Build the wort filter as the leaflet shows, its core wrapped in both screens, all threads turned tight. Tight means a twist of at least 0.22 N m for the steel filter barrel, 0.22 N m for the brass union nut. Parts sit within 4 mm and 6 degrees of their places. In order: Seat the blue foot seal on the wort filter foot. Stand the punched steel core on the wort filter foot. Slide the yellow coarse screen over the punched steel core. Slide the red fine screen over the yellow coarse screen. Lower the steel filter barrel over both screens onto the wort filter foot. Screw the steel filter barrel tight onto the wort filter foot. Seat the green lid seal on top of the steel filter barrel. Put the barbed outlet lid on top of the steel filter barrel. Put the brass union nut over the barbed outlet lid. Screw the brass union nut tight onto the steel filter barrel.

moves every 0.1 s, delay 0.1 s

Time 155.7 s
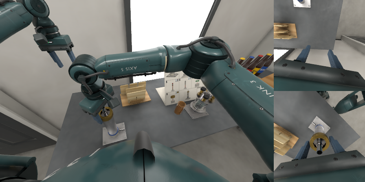C545 R467589300500600500471500404066e542528306 L416558351501600501400501491060e385529288 E503545

R500500500500489499500
R500500500
hold
hold
hold
R500500500500521500483
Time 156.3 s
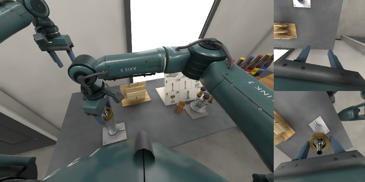C545 R467589300501600500489500401066e542529307 L416558351501600501400501491060e385529288 E503545

R500500500501543501500
R500500500501553501500
R500500500500555500500
R500500500500556500500e498490498
R500499500500556500500
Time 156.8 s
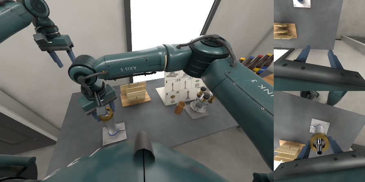C545 R467589300500600500419500441057e542527306 L416558351501600501400501491060e385529288 E503545

R500499500500555500500
R499499500500555500500
R499499500500556500500
R499499500501556501500
R499499500501555501500
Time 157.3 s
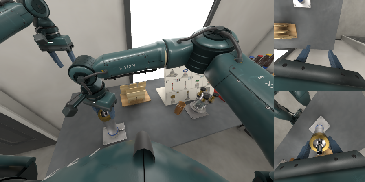C545 R467589300501600500409501541057e541523305 L416558351501600501400501491060e385529288 E503545

R499499500501555501500e498487496
R499499500501555501500 L500500500
R499499500501556501500
R499498500501556500500
R499498500501555500500
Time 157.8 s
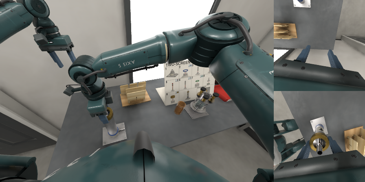C545 R467589300501600499489501599057e540517303 L416558351501600501400501491060e385529288 E503545

R498498500501555500500
R498498500501555500500
R498498500501555500500e494482491
R498498500501556500500
R498498500501556500500
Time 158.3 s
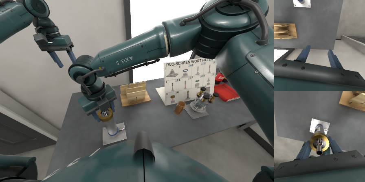C545 R467589300500600499580500560057e539511301 L416558352501600501400501491060e385529288 E503545

R498498500501555500500
R498498500501555500500
R498498499501555500500
R498497499501555500500
R498497499500555500500
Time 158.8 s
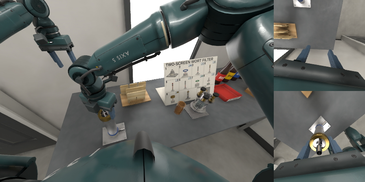C545 R467589300500600500592500460057e535502296 L416558351501600501400501491060e385529288 E503545

R497497499500554500500
R497497499500549500510
R497497498500531500509
R497497498500507500500
R500500499500479500500
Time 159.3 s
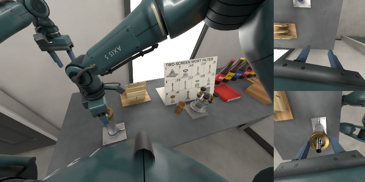C545 R467589300500600500537500407066e531496289 L416558352501600501400501491060e385529288 E503545

R501501501500457500500
R501501501500447500500
R500500500500445499500
R501500500500444499500
R501500500500444500500
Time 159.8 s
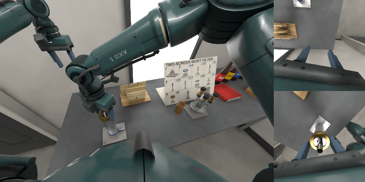C545 R467589300501600500594500466066e535501295 L416558352501600501400501491060e385529288 E503545

R501500501500445500500
R500500501501445500500
R500500500500445500500
R500500500500445499500
R500500500500445499500
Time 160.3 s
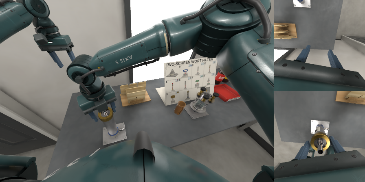C545 R467589300500600500569499572066e539511301 L416558352501600501400501491060e385529288 E503545

R500500500500445500500
R501501500500445500500e504509504
R500501500500444500500
R500500500500444500500
R500500500500445500500
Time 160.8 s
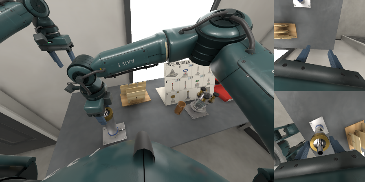C545 R467589300500600500482500598066e540516303 L416558352501600501400501491060e385529288 E503545

R501500500500445499500
R500500500500445499500
R500500500500445500500
R500500500500445500500
R500500500500444499500
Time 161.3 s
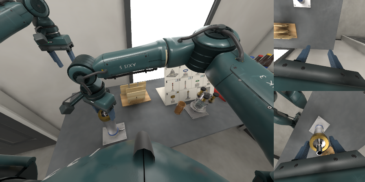C545 R467588300500600500406500534066e541522305 L416558352501600501400501491060e385529288 E503545

R500500500500444499500
R500500500500445500500e501504501
R500500500500445500500
R500500500500445499500
R500501500500444499500
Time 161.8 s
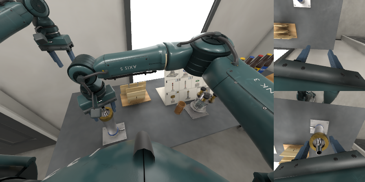C545 R467588300500600501430501428066e541526306 L416558352501600501400501491060e385529288 E503545

R500501500500445500500
R500500500499449500500
R501500500500468499500
hold
R500500500500499500500
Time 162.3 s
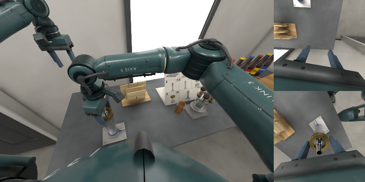C545 R467589300500600501493501400066e542529307 L416558352501600501400501491060e385529288 E503545

hold
R500500500500504500482
R500500500500522500500
R499500500500543500500
R499500500500553500500
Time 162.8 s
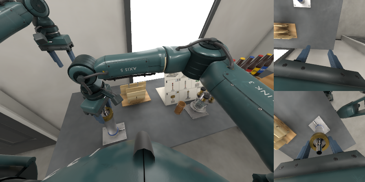C545 R467589300501600500461501408058e542528306 L416558352501600501400501491060e385529288 E503545

R499499500500555501500
R499499499500555501500e499489498
R499499499500555500500
R499499499501556501500
R499499499501556501500
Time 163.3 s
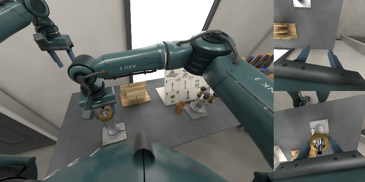C545 R467589300501600500403501477058e541525306 L416558352501600501400501491060e385529288 E503545

R499499499500555501500
R499499499500555501500
R498499499500556501500
R498499499500556501500
R498498499501555501500
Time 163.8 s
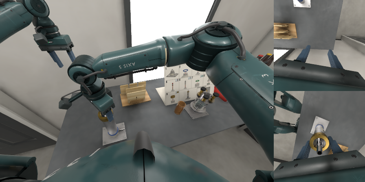C545 R467589300501600500439501580058e540520304 L416558351501600501400501491060e385529288 E503545

R498498499501555501500
R498498499501555501500
R498498499501555501500e497486495
R498498499501556501500
R498498499502556501500
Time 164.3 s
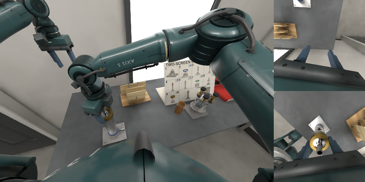C545 R467589300501600499538501592058e540514302 L416558352501600501400501491060e385529288 E503545

R498498499502555501500
R497498499501555500500
R497498499501555500500e493483490
R497498499501555500500
R497497499500555500500
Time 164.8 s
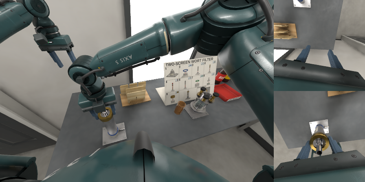C545 R467589300500600500597500524058e538508299 L416558351501600501400501491060e385529288 E503545

R497497499500555500500
R497497499500556500500
R497497498500556500500
R497497498500555500500
R497497498500546501510
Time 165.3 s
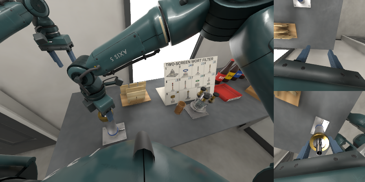C545 R467589300501600500569500428058e534500294 L416558351501600501400501491060e385529288 E503545

R497497498500508501508
R498497499500468500500
R501500501500449499500
R501501501500445500500
R501501500500445500500
